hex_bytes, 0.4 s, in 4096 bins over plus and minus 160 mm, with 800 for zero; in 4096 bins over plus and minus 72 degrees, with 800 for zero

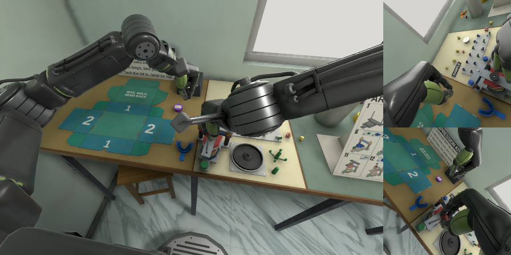R 47 357 274, -1 100 3, -21 -3 98, 5, tips 15 35 124, 23 55 125, 5 56 125, -10 43 56, -22 42 51. L -13 341 410, 0 100 0, -74 0 -68, 0, tips 14 -41 124, 17 -53 126, 7 -44 68, -10 -41 61, -22 -40 55. Base. Camera 560, 0 77 64, 100 0 0

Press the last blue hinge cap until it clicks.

8027F9855800800800FFF800800800800800800800800800800800800800800800800800800800800800FFF800800800800800800800800800800800800800800800800800800
